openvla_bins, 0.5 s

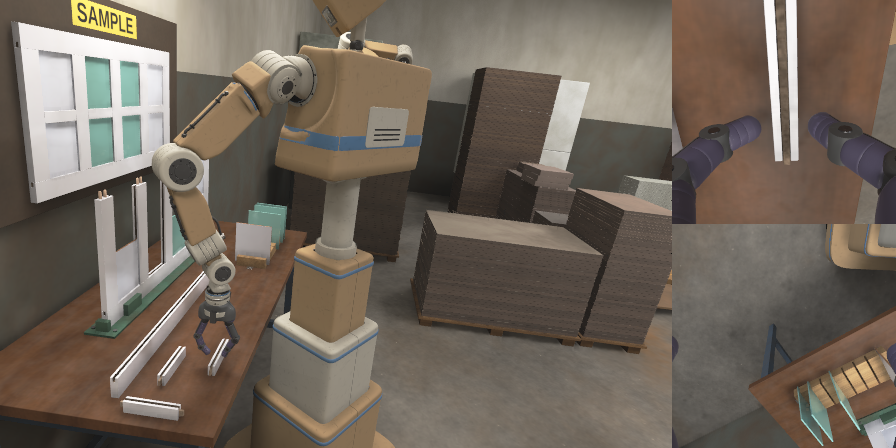R 216 -342 1685, -11 95 30, -63 17 -76, 126, tips 0 -74 146, 0 74 147. L -314 331 1109, -11 95 30, 99 12 -1, 29, tips 0 23 146, 0 -22 146. Base. Camera 1453, 11 -95 -30

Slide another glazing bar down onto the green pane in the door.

128 128 128 128 128 128 255 128 128 128 128 128 128 126 146 134 128 128 128 58 128 128 128 128 128 128 128 128 128
